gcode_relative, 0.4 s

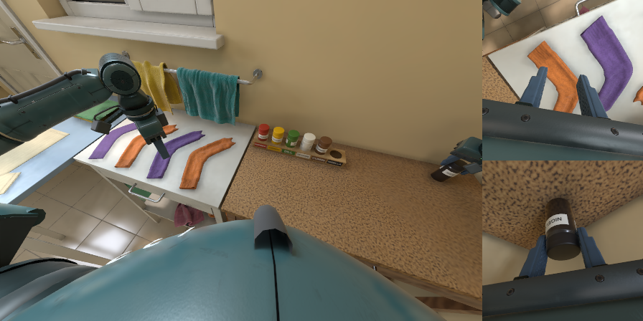R 537 -659 846, 33 -25 -91, 63 77 1, 41. L 400 287 934, 0 0 -100, 71 70 0, 43. Base. Camera 106 11 1273, 64 9 -76, 14 -99 0

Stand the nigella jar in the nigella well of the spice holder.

T1 G91 G1 X-7.9 Y21.1 Z42.0 A0.1 B0.0 C-2.4 S37.7
